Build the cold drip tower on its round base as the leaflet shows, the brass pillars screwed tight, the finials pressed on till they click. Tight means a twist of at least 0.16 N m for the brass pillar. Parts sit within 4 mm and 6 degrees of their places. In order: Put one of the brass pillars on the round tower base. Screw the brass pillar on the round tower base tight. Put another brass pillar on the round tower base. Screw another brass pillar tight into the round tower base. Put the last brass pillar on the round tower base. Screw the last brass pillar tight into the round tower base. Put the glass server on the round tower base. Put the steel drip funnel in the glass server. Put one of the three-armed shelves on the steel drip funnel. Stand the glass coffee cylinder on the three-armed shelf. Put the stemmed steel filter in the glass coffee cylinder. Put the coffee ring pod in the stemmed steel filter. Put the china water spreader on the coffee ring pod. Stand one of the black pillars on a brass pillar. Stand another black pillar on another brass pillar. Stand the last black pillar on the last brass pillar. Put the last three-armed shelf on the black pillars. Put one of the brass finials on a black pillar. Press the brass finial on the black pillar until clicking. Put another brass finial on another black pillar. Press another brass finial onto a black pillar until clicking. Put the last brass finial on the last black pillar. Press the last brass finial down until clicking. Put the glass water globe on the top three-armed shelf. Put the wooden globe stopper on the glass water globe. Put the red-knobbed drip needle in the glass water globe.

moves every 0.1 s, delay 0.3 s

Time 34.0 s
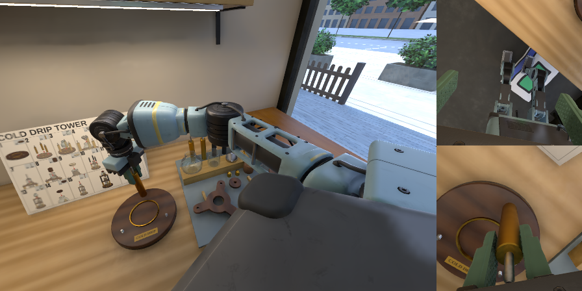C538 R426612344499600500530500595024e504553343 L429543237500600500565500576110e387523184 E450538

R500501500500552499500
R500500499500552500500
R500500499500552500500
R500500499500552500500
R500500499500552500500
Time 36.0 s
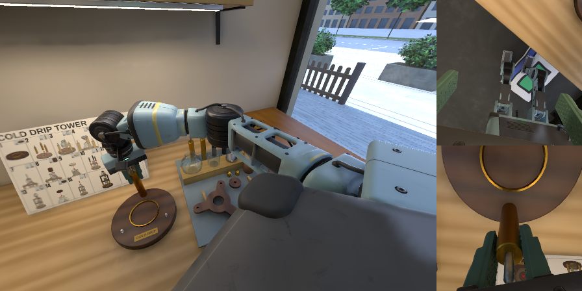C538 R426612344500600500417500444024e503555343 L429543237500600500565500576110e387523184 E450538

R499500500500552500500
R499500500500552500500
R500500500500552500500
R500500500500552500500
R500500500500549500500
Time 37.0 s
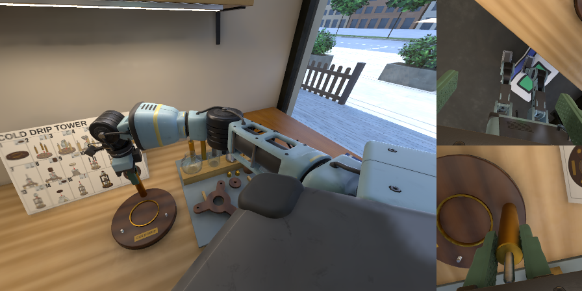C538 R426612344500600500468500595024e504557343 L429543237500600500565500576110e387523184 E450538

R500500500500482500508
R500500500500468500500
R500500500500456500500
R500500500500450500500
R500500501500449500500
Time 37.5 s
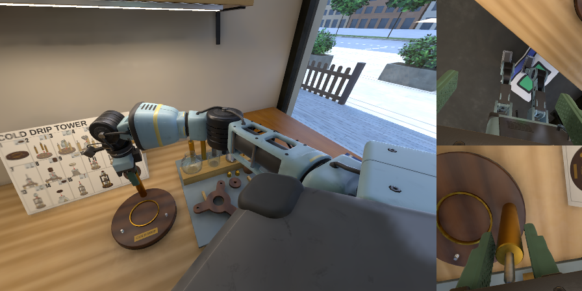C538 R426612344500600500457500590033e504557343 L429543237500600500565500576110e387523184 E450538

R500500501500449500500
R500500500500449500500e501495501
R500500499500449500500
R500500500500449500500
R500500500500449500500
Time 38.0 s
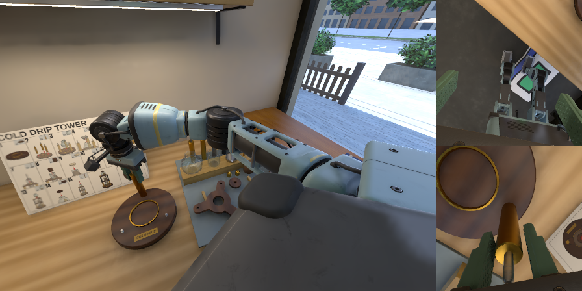C538 R426612344500600500402500521032e504556343 L429543237500600500565500576110e387523184 E450538

R500500500500449500500
R500500500500449500500
R500500500500449500500
R500500500500449500500
R499500500499449500500
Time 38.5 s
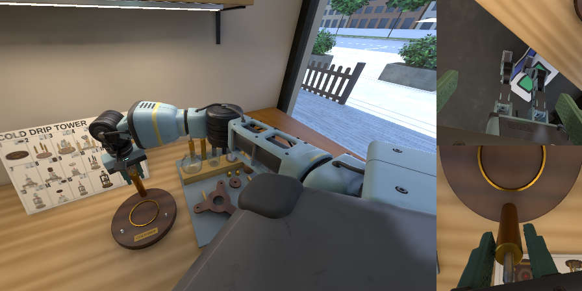C538 R426612344500600500428500431032e503554343 L429542237500600500565500576110e387523184 E450538

R500500500499449500500
R500500500500449501500
R500500500500449501500
R500500500500449500500
R500500500500449500500
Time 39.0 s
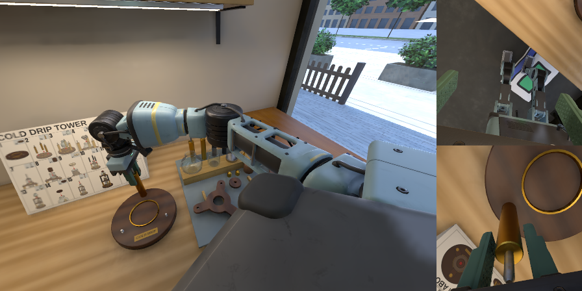C538 R426612344500600500517500401032e503554343 L429542237500600500565500576110e387523184 E450538

R500500500500449500500
R500500500500449500500
R500500500500449500500
R500500500500448500500
R500500500500449500500
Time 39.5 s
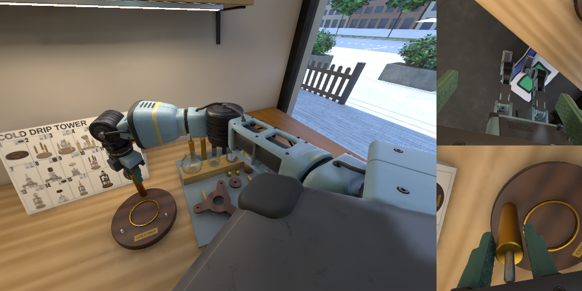C538 R426612344500600500591500459032e504554343 L429542237500600500565500576110e387523184 E450538

R500500500500449500500
R500501500500451500500e499496500
R500501500500463500500
R500500500500478500484
R500499500500496500500
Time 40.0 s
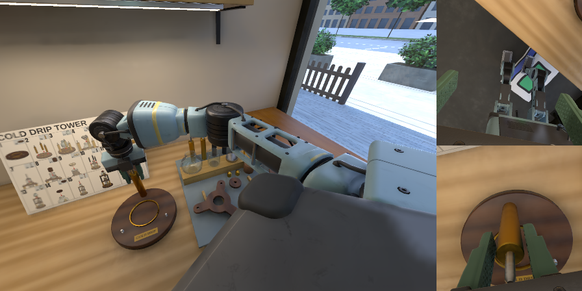C538 R426612344500600500585500553032e504554343 L429542237500600500565500576110e387523184 E450538

R500499500500514500500
R500499500500532500500
R500499500500546500500
R500499500500552500500
R500499500500553500500
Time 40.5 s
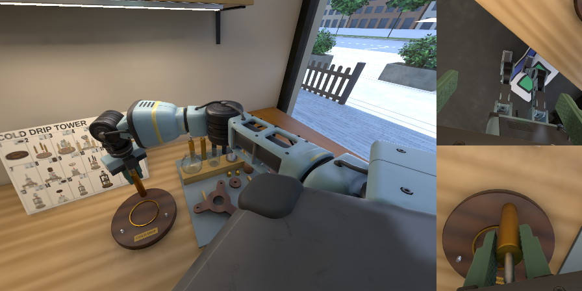C538 R426612344500600500567500574024e504553343 L429542237500600500565500576110e387523184 E450538

R499499500500553500500
R499499500500552500500
R499499500500552500500
R499499500500553500500
R499499500500553500500
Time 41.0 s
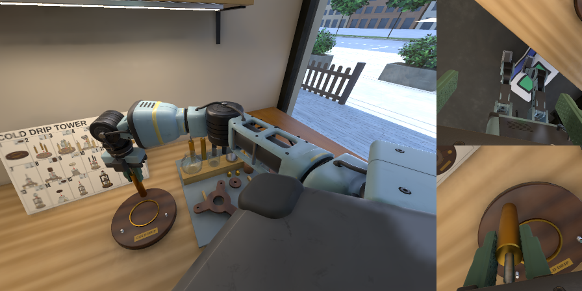C538 R426612344500600500599500488024e504553343 L429542237500600500565500576110e387523184 E450538

R499499500500553500500
R499499500500553500500
R499499500500552500500
R499499500500552500500e499498499
R499499500500553500500
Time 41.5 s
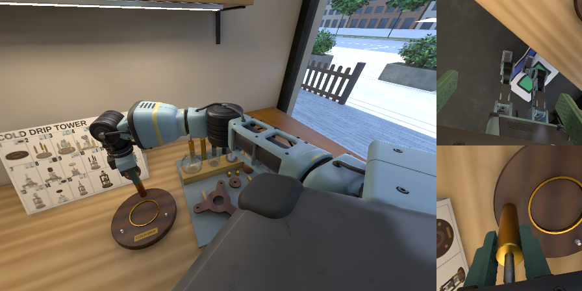C538 R426612344500600500543500410024e504554343 L429542237500600500565500576110e387523184 E450538

R499500500500553500500
R500500500500498500500 L500500500
hold
hold
hold
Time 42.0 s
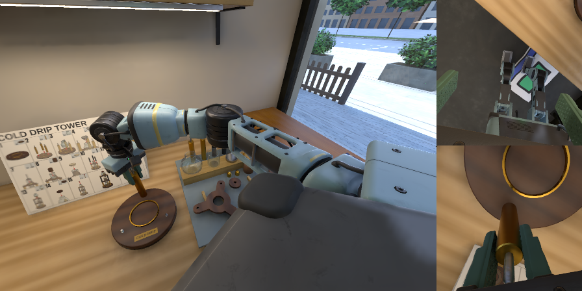C538 R426613344500600500448500414024e503555343 L429543237500600500565500576110e387523184 E450538

hold
R500500500500507500500
R500500500500515500500
R500500500500517500500
R500500500500514500500
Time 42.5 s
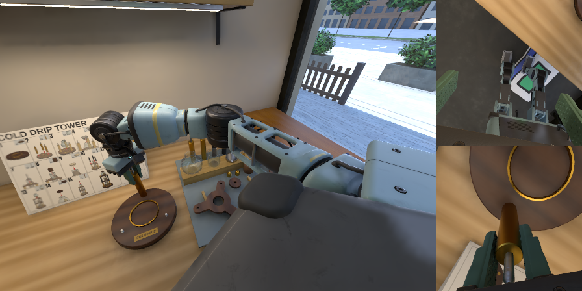C538 R426612344500600500466500406024e504555343 L429543237500600500565500576110e387523184 E450538

R500500500500508500500
R500500500500503500504
hold
hold
hold
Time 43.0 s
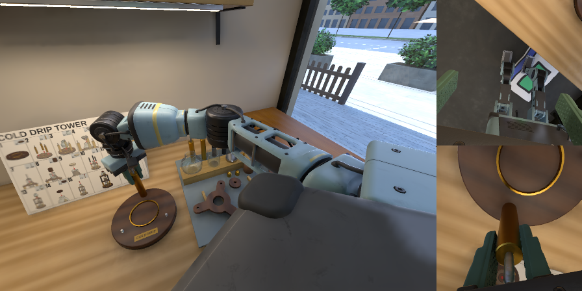C538 R426612344500600500446500416024e504555343 L429543237500600500565500576110e387523184 E450538

hold
R500500500500508500500
R500500500500516500500
R500500500500517500500
R500500500500514500500
R500500500500508500500
hold
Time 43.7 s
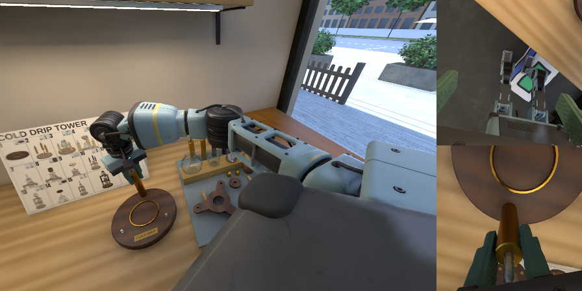C538 R426612344500600500435500424024e504555343 L429543237500600500565500576110e387523184 E450538

R500500500500502500500
hold
R500500500500501500514
hold
R500499500500500500500
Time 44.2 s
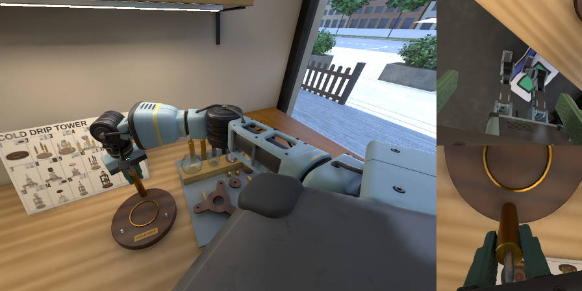C538 R426612344500600500428500431024e504555343 L429543237500600500565500576110e387523184 E450538

R497493503
R493486507
R490480510
R489476511500499500500
R491476513500494500500
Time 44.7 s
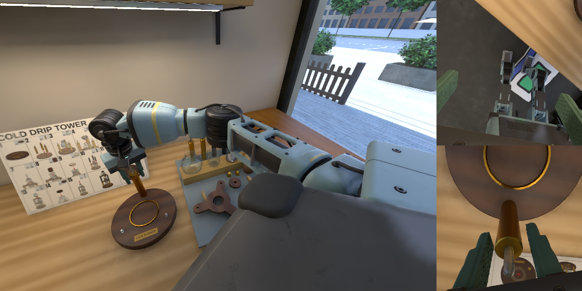C538 R425610345500600500428500431038e503555343 L429543237500600500565500576110e387523184 E450538

R495478516500489500500
R500481519500485500500
R504483520501482500503
R509486521501481500500
R512488521500482500500
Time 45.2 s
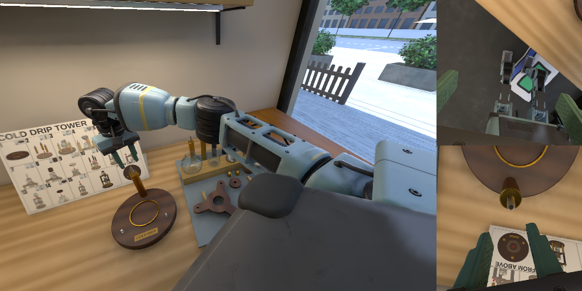C538 R421598353500600500436500423038e497548339 L429543237500600500565500576110e387523184 E450538

R515492520500482500500
R516494520500481500503
R517495520500481500503
R519497519500482500500
R520499518500482500500
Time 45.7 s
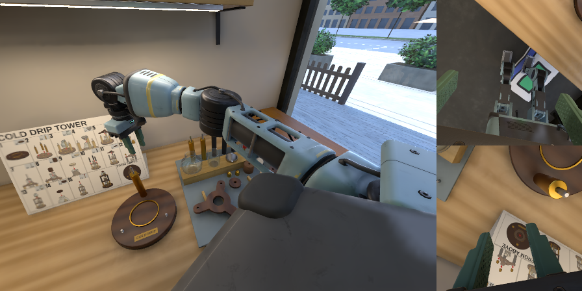C538 R427592364500600501467501405038e500544341 L429543237500600500565500576110e387523184 E450538

R521500517500481499500
R521501516500481499500
R521502517500482500500
R521503516500482500500
R521503515500481500500
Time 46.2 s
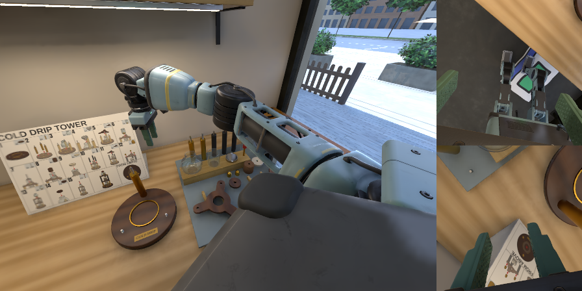C538 R438591374501600501503501400041e509544346 L429543237500600500565500576110e387523184 E450538

R522504515500481500500
R522504515500482500500
R522504515500482500500
R522504515499481500500
R522505514499481500500
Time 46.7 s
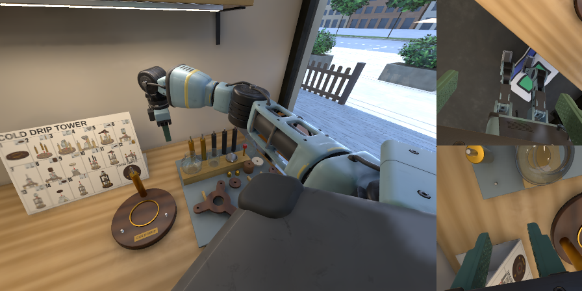C538 R450592383500600501538501408041e519545351 L429543237500600500565500576110e387523184 E450538

R522505514500483500500
R520504513500489500500
R517503511500494500500
R509502506
hold
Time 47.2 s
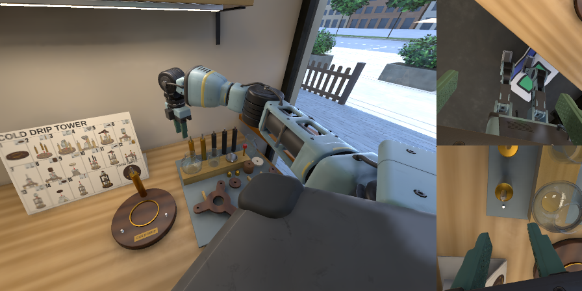C538 R462595391500600501567500425041e529546354 L429543237500600500565500576110e387523184 E450538

R500500500
hold
R501501501
R504507505500500499500
R508514509
R506522507
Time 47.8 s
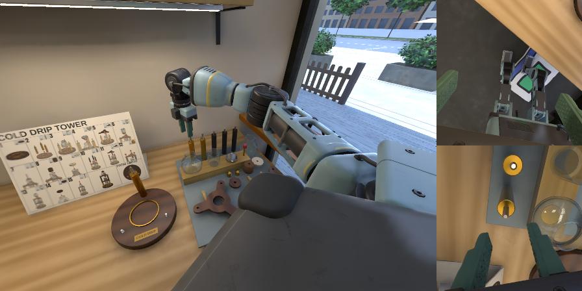C538 R466596393500600501569500428041e533547355 L429543237500600500565500576110e387523184 E450538

R503528503
R501530501
R500528500
R500523500
R500517500
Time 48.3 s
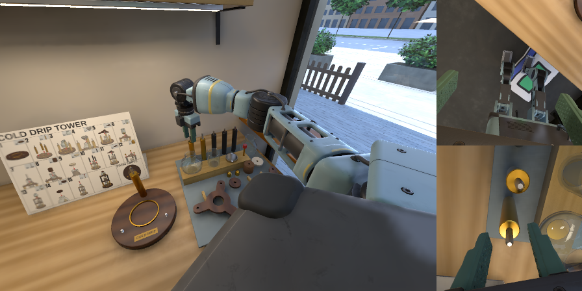C538 R468607396501600500569499428041e533551355 L429543237500600500565500576110e387523184 E450538

R500510500
R500504500
hold
hold
R500500500500500500474
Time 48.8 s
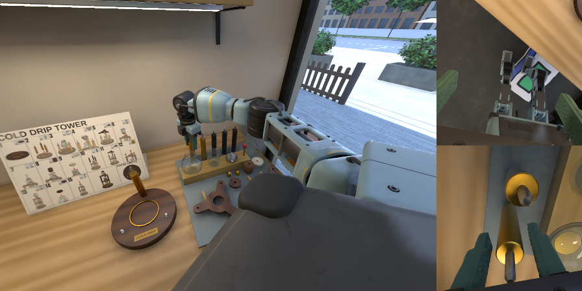C538 R468616396501600500569500428041e533556354 L429543237500600500565500576110e387523184 E450538

hold
hold
hold
hold
hold
R500493500
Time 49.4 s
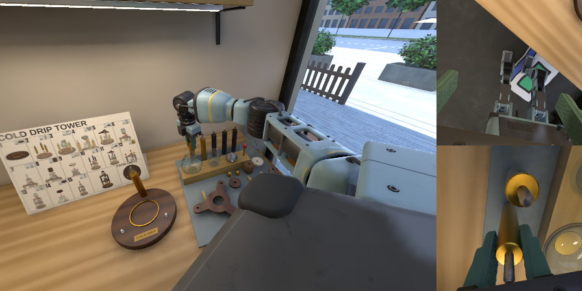C538 R468616396501600501569500428024e533556354 L429543237500600500565500576110e387523184 E450538

R500486500
R500478499
R499473499500499500500
R494465497501494500500e497482500
R488459494501489501500e493479499
R482460487500485500500
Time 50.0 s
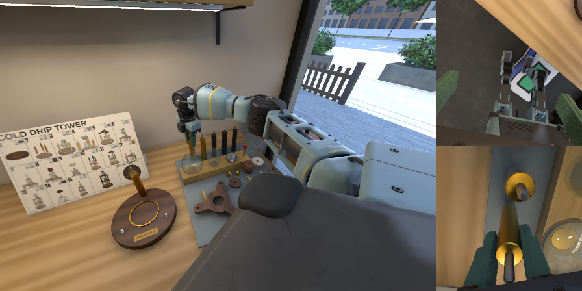C538 R468611396501600501569500428024e534554355 L429543237500600500565500576110e387523184 E450538

R477465480500482500500
R474474473500481500500
R474480468500481500500
R477489462500481500500
R480496458500482500500
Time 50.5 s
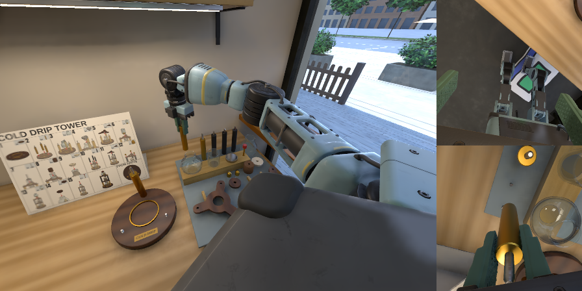C538 R461591391500600502583501445024e529544354 L429543237500600500565500576110e387523184 E450538

R483502457499482500500
R485506456499481500500
R487510456500481500500
R488513457500482499500
R487515457500481499500
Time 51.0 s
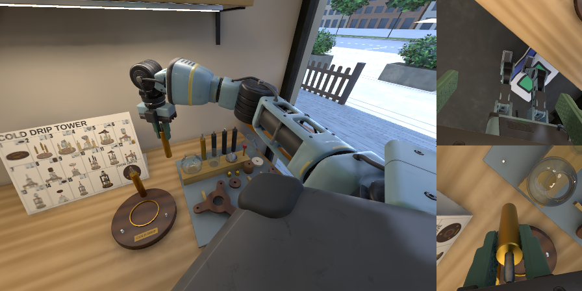C538 R448586369500600502597501478024e523543352 L429543237500600500565500576110e387523184 E450538

R486516458500481500500e486504495
R485517459499482500500
R484516459499481500500
R482517460500481500500
R479517462500482500500
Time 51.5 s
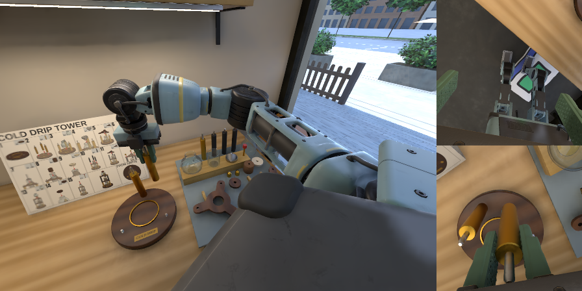C538 R441594345500600502599500514024e518546350 L429543237500600500565500576110e387523184 E450538

R478518463500482500500
R478517465500484500500
R483514472500491500500
R488509481500497500500
R494504491
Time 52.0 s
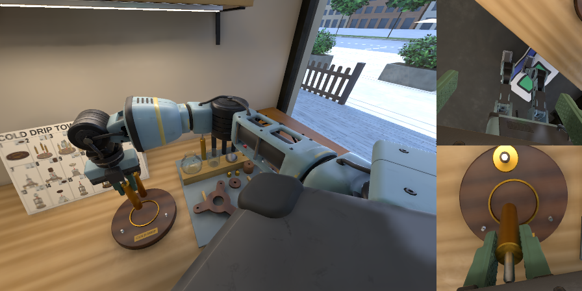C538 R430603324500600501588500548024e505551344 L429543237500600500565500576110e387523184 E450538

R498501497
hold
hold
hold
R499500498
